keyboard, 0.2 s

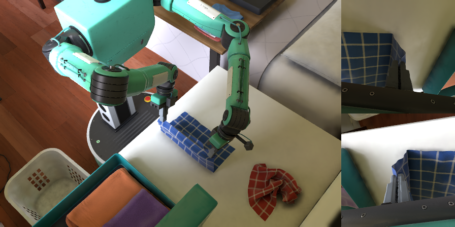R -111 1191 811, -12 92 -38, 64 37 67, 2. L 76 1192 640, -38 91 -14, -64 -37 -67, 2. Base. Camera 2059, -6 82 57, 100 7 0

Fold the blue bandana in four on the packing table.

R> a7 f1 s7 x2 L> a7 f1 s7 x2
